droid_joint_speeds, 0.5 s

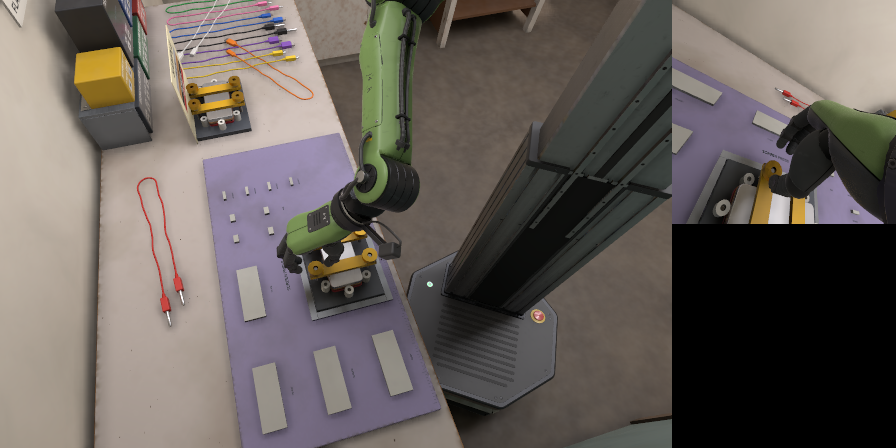R joints -35 47 111 -71 97, 272 -458 98, 0 -1 -100, 38 -92 1, 37, tips 14 21 124, 24 73 125, 6 72 125, -10 41 66. Torso joints 921. Base. Camera 542 -332 728, -49 -15 -86, -31 95 1

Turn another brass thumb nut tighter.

[-0.24, 0.22, -0.04, 0.58, -0.24, 0.62, 0.000, 0.000, 0.000, 0.000, 0.000, 0.000, 0.000, 0.000, 0.000, 0.000, 0.000, 0.000, 0.000, 0.000, 0.000, 0.000]
